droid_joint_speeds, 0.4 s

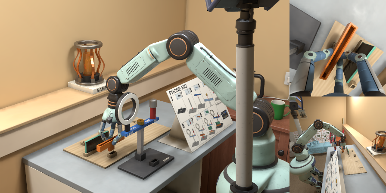R joints -10 40 86 15 47 1, 556 155 942, 0 21 -98, 100 0 0, 12, tips 0 -21 145, 5 9 141, -5 9 141. Torso joints 307. Base. Camera -494 1313 1719, 56 -75 -34, -80 -60 1

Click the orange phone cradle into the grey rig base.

[-0.32, -0.07, -0.09, -0.08, 0.10, 0.40, 0.81, 0.000, 0.000, 0.000, 0.000, 0.000, 0.000, 0.000, 0.000, 0.000, 0.000, 0.000, 0.000, 0.000]
